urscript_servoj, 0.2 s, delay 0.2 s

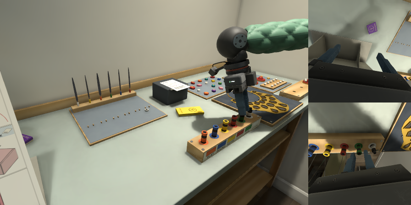R joints 81 67 -91 127 95 -98 45, 532 -335 78, -33 -9 -94, 25 -97 0, 26. L joints 91 53 -83 97 91 -98 44, 818 332 237, 0 0 -100, 0 -100 0, 110. Torso joints 622. Base. Camera 297 182 349, 73 -52 -45, -58 -81 -1
servoj([1.4123, 1.1740, -1.5901, 2.2083, 1.6648, -1.7177, 0.7917]) # right
rq_move(195) # right
servoj([1.5875, 0.9187, -1.4428, 1.6872, 1.5923, -1.7058, 0.7704]) # left
rq_move(0) # left
set_torso([0.622])
set_base([0.000, 0.000, 0.0000])

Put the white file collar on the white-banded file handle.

servoj([1.4506, 1.0869, -1.5852, 2.1303, 1.7071, -1.7261, 0.8521]) # right
servoj([1.5878, 0.9176, -1.4428, 1.6849, 1.5927, -1.7065, 0.7693]) # left
set_torso([0.621])
set_base([0.000, 0.000, 0.0001])
